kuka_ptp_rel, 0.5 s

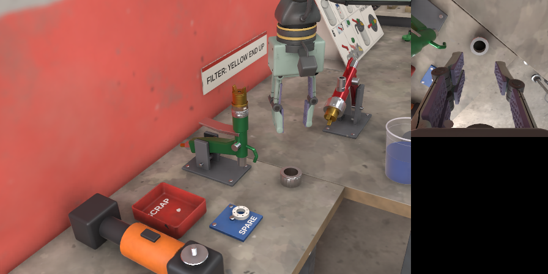R joints 46 109 -79 101 -69 96 -88, 704 62 145, 1 0 -100, -56 -83 0, 42. Torso joints 577. Camera 263 567 498, 71 -49 -50, -60 -79 -8

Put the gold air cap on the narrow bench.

PTP_REL {A1 -10.47, A2 7.53, A3 -0.83, A4 -18.80, A5 4.92, A6 6.23, A7 33.52}
